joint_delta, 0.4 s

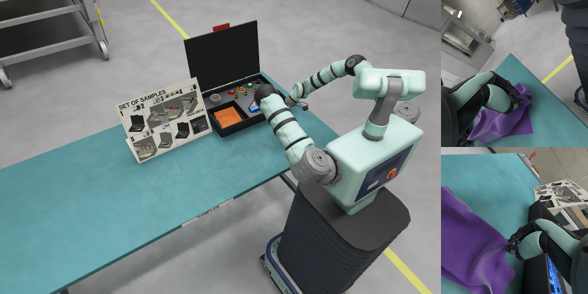R joints 102 35 -132 77 5 26 80, 535 -79 44, 0 1 -100, 25 97 1, 0, tips 14 37 102, 18 47 104, 3 44 102. L joints 113 21 -129 108 -32 -8 139, 343 -54 44, 0 0 -100, 0 100 0, 0, tips 13 -36 102, 17 -48 104, 4 -47 103. Torso joints 288. Base. Camera -321 802 1180, 57 -34 -75, -52 -85 0

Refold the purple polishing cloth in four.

R562513476520489544519500t501511495i499490496m500500500 L554529524527517542496500t502488495i500510496m500502499 B500500500
